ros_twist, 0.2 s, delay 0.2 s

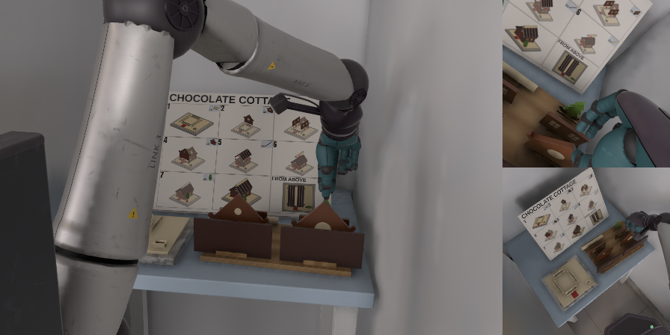R 569 -223 140, 0 0 -100, 100 2 0, 22, tips 15 28 124, 24 65 125, 6 65 125, -10 40 66, -21 39 59. Base. Camera -307 -244 430, 94 18 -28, 19 -98 2

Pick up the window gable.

twist: {linear: {x: -0.001, y: 0.001, z: -0.089}, angular: {x: 0.01, y: 0.04, z: -0.04}}
gripper: {position: 0.022}
thumb: {thumb_x: 0.000, thumb_y: 0.000, thumb_z: 0.000}
index: {index_x: 0.000, index_y: 0.000, index_z: 0.000}
middle: {middle_x: 0.000, middle_y: 0.000, middle_z: 0.000}
ring: {ring_x: 0.000, ring_y: 0.000, ring_z: 0.000}
little: {little_x: 0.000, little_y: 0.000, little_z: 0.000}
cmd_vel: {linear: {x: 0.000, y: 0.000}, angular: {z: 0.00}}
